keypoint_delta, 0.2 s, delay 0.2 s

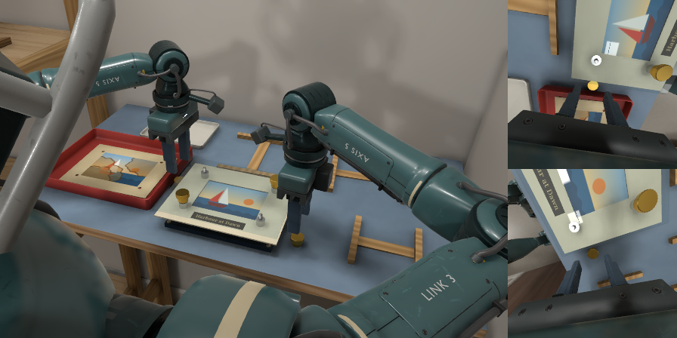R 86 480 552, 1 100 0, 40 -1 92, 42. L -145 481 721, 0 100 -1, -37 -1 -93, 42. Base. Camera 546, 1 57 82, 100 -2 0

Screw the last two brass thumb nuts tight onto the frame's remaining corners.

R501501500504499498493499502 L500501499504500500496500503 B500500500
